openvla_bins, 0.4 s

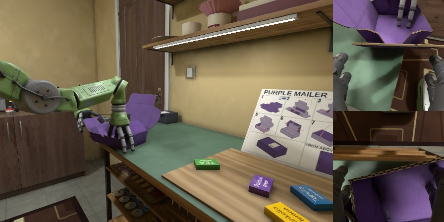R -204 149 824, 1 99 14, -66 -10 74, 126, tips 19 -74 147, 18 74 147, -18 73 146, -18 -74 147. L -398 78 1036, 72 57 -40, -56 13 -82, 126, tips 18 74 147, 18 -74 147, -18 -74 146, -18 74 147. Base. Camera 1136, 1 -99 -16

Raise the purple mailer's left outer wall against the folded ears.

128 128 128 128 128 128 255 128 128 128 128 128 128 128 128 129 128 128 128 136 133 124 116 129 110 255 128 128 128 128 128 128 128 128 128 128 128 128 128 128 128
